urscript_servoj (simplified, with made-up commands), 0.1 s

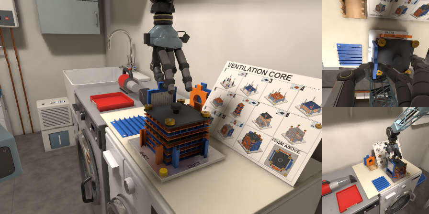R joints -28 23 -42 114 15 50 88, 618 -81 230, -2 -6 -100, -32 -94 7, 3, tips 0 -13 175, 30 100 174, 0 13 177, -30 96 176. Torso joints 530. Base. Camera 92 -519 402, 71 60 -36, 65 -76 3
servoj([-0.4910, 0.3963, -0.7313, 1.9862, 0.2562, 0.8778, 1.5335])
rq_move(249)
set_thumb([0.000, -0.013, 0.175])
set_index([0.030, 0.100, 0.174])
set_middle([0.000, 0.013, 0.177])
set_ring([-0.030, 0.096, 0.176])
set_torso([0.530])
set_base([0.000, 0.000, 0.0000])

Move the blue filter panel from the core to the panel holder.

servoj([-0.5190, 0.3422, -0.7600, 1.9407, 0.2041, 0.9699, 1.5720])
rq_move(255)
set_thumb([0.000, 0.006, 0.165])
set_index([0.030, 0.096, 0.176])
set_middle([0.000, -0.018, 0.161])
set_ring([-0.030, 0.095, 0.176])
